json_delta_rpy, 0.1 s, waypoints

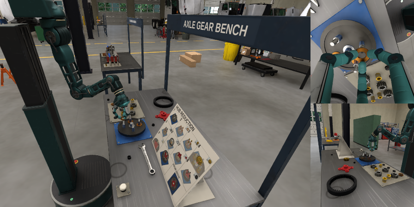R 375 -209 123, 0 0 -100, -50 87 0, 22, tips 0 -19 151, 18 10 151, -16 9 151. Base. Camera 274 -1100 708, 30 82 -49, 94 -33 2

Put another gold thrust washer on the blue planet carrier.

{"arm": {"position": {"x": 0.5, "y": 1.3, "z": -0.5}, "rotation": {"roll": -0.1, "pitch": 0.0, "yaw": 0.1}, "grip": 0.05, "thumb": {"thumb_x": 0.0, "thumb_y": 10.0, "thumb_z": -4.8}, "index": {"index_x": -13.5, "index_y": -7.7, "index_z": -6.9}, "middle": {"middle_x": 12.7, "middle_y": -7.8, "middle_z": -6.9}}}
